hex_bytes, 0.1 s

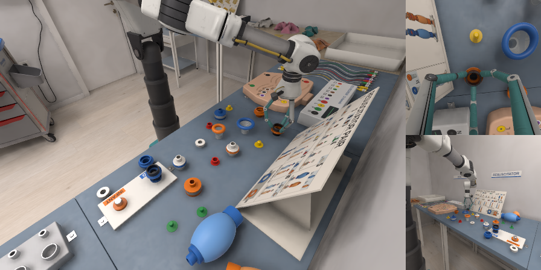R 273 501 591, 0 100 0, -16 0 99, 35, tips 0 -24 199, 21 12 199, -20 12 199. Base. Camera 540, -4 67 74, 100 6 0

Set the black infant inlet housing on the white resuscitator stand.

8197F0793800800800E3B800800800800800800800800800800800800
